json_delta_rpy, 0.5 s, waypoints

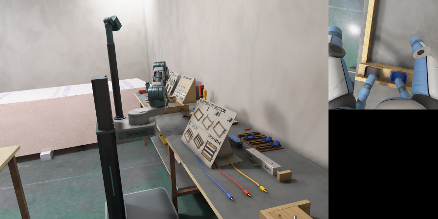R 343 578 95, -11 24 -96, 79 -57 -23, 158, tips 0 -119 142, 93 0 158, 0 58 157, -41 0 157. Base. Camera -111 -1542 597, 22 94 -25, 97 -24 -7

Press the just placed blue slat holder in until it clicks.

{"arm": {"position": {"x": 0.5, "y": -0.7, "z": -27.8}, "rotation": {"roll": 0.0, "pitch": 0.2, "yaw": 0.0}, "thumb": {"thumb_x": 0.0, "thumb_y": 0.0, "thumb_z": 0.3}, "index": {"index_x": -0.1, "index_y": 0.0, "index_z": 0.1}, "middle": {"middle_x": 0.0, "middle_y": 0.0, "middle_z": 0.1}, "ring": {"ring_x": 0.1, "ring_y": 0.0, "ring_z": 0.1}}}
